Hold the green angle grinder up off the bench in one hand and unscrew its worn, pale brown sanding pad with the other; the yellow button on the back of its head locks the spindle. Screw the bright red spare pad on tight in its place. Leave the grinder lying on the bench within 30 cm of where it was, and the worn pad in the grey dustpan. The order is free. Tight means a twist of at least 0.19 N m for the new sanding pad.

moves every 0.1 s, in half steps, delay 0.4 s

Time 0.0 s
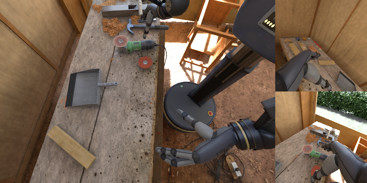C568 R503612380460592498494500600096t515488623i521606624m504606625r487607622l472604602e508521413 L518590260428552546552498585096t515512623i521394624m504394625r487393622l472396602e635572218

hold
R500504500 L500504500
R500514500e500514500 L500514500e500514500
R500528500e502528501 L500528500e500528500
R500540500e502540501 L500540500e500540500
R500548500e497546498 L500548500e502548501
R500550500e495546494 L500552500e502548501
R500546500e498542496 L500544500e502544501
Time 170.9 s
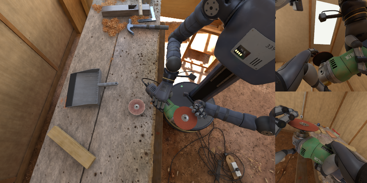C568 R530666298509590458442471424027t523526622i519574624m504561622r488565621l472569609e556662410 L551653281424480438482598491096t515526616i521381616m503380617r487379614l471383592e653666275

Rr500507502l501500500 L504506498
L504506498499498502500
hold
Rr500495498l501497500
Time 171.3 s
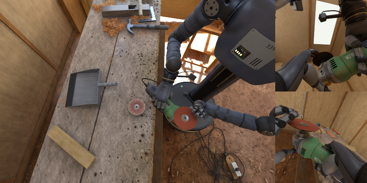C568 R530666298509590458442471424027t523526622i519574624m504561622r488561619l472568609e555662410 L551654281424480438482598491096t515526616i521381616m503380617r487379614l471383592e653666275

Rt501546476r500492498
Lt501501500i500504503m501504504r499503503l496500500
Rr500502501l501500500 Lt505499502i503493496m500511505r500515506l492496496
Rr500507502 Lt504490507i503492496m500515505r499517506
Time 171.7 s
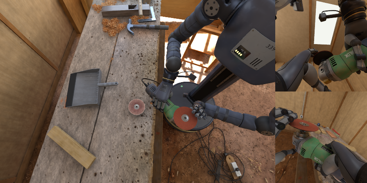C568 R530666298509590458442471424027t522526622i519574624m504561622r488568622l472569609e555662410 L551655281425479437482598490096t515526616i521381616m503380617r487379614l471383592e653666275

Lt500483507i502490494m500517503r500517505
Rl501497500 Lt497476507i501495497m500515503r500517503
Rr500497499 Lt498478504i500496498m500514502r500517502
Rt500546476r500494498 Lt499484502m500513502r501517502
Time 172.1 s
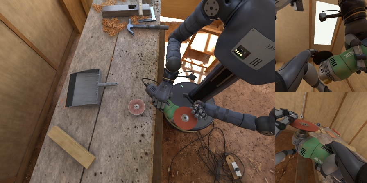C568 R530666298509590458442471424027t523526622i519574624m504561622r488561620l472568609e555662410 L551655281425479437482598490096t516526616i522381616m504384620r487384617l468382592e653666275

Rl500499500 Lt496492501i500497498m500514501r501517501
Rr500501500l500500501 Lt496495500i500497498m501515500r502517501
Rr500505502 Lt496493501m501515499r502517500
Lt496491502m501512500r503517500
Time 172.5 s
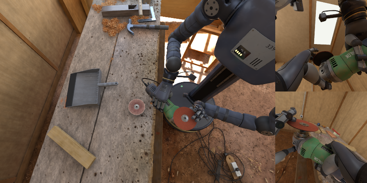C568 R530667299509591459442471424027t522526622i519574624m504561622r488566621l472568609e555662409 L551654281425479437481598490096t517508623i524370610m503401624r486401621l463379588e653666275

Rr500499500l501497500 Lt495488503m501509500r503517500
Lt494487502r503517499
Rr500499499 L502504501501502498500t493486502m500507499r503517499
R502484501497496498500r500502500l501498500 L504504498501516498500t492486502m500507500
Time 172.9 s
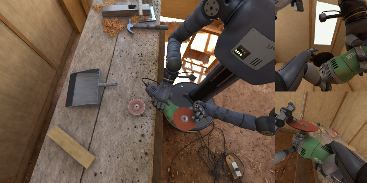C568 R530667299508591459442471424027t522526622i519574624m504561622r488565621l471570609e556662409 L551654281425479437481598490096t516512622i524367608m504407624r486406622l463379588e653666275

R498482499497492498500 L509504492501538498500t491486502
R495484494496486499500r500498500l501499500 L508504483500560500500t493486502
R493484490494482498500r500494499 L508504476502578501500t495486502e518446391
R492486491495482496500r500496499 L505504474503586500500t498487503m500506499e503436387
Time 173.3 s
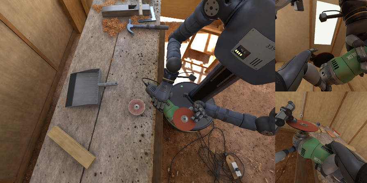C568 R530667299508591460443471423026t522526621i519574624m504561622r488565621l471570609e555662409 L551654281422479441481598491096t514513621i524367608m504408624r488408622l463379588e654666273

R492484491495482496500r500504501 L501504473503590500500t501487503r501516500e487434399
R493484492495480496500 L497504475502590501500t504487503e465440418
R493484492495480496500e455476503 L491502476502590501500t505487503r500516500e443446436
R492482491495480496500r500499499e459478501 L486504479503590500500t504487503e424456454
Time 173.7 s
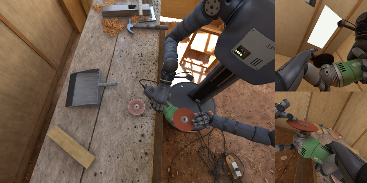C568 R528667297511591460449471419026t522526621i518574624m503561622r488562620l471570609e550661409 L552654278404479480478598502096t511513621i524367608m504408625r489408622l463379588e658659258

R491482488495482496500r500495499l501498500e461480498 L482504481503590500500t501487503
R491482488494482498500e465482496 L481502485503588500500t498487503
R493482490492484497500e470482497 L480502490501584498500t494486503
R493482492494486495500r500505501e474484498 L482504497501572498500t492486502
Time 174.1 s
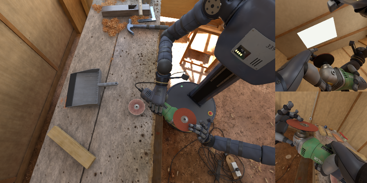C568 R526667294517591463461472412027t522526622i518574624m503561622r488567621l471570609e541656408 L551654275416478549485597517096t516513622i524367608m504408624r488408622l463379588e647644238

R496482495494488495500e480488497 L487504500501556498500t491486502
R498482496e487492500 L493502502501534498500t491486502m500506500r501518499
Rr500497499l501499500e493494502 L499502504500516500500
Rr501492498 Lt495486502r500518499
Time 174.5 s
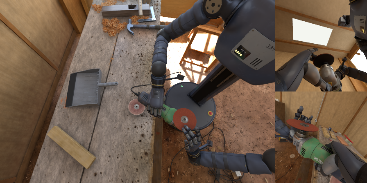C568 R525667292521591465470472409027t522526622i518574624m503561622r488563621l471569609e535653407 L548654273458477588497597524096t515513622i524367608m504408624r488407622l463379588e623640240

Lt498487503
Rr500502501l501498500 L502504504500500497500t500488503m500505500r500513500
Rr499507502 Lt500495502m500502500r501507500
Lt499500500m500499500r501500500
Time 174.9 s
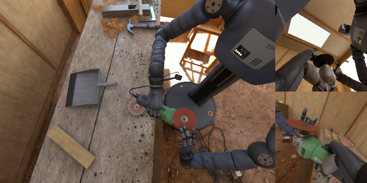C568 R524667291522591465473471408027t522526622i518574624m503561622r488564621l471570609e533653406 L548654273472476593500597525096t511512621i524367608m503407625r488407622l463379588e615640244

Lt499502499i500498499m500499500r500499500l499498498
Rr500497499 Lt499502498i500497497m500499500r500499501l499497497
R502486504496502499500r501495498 L506504505501484498500t498503498i500496496m500499500r500500501
R504486508497506498500 L512502507500462497500t501509496i499498497m500487499r500490498l502498498
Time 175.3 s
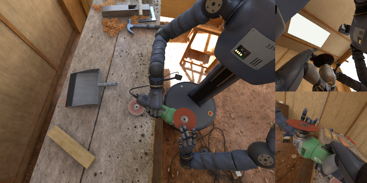C568 R524667291522591465473471408027t522526622i518574624m503561622r487567622l471570609e533653406 L548654273472477593500597524096t512514621i524367608m503405625r488404621l463379588e615640244

R507486513497508498500r501500500 L523500510500440497500t502512494i498501500m501479493r500482493l504498498
R511486516497512498500 L526500512498422499500t503508496i498507504m501475489r500476488l505498498
R512492517500514497500 L525498517497414498500t501503498i498509506m501488493r500482490e620518488
R511492516500516497500 L521498521497412498500t502500500i499506504m500497498r500495497l503499499e604524509
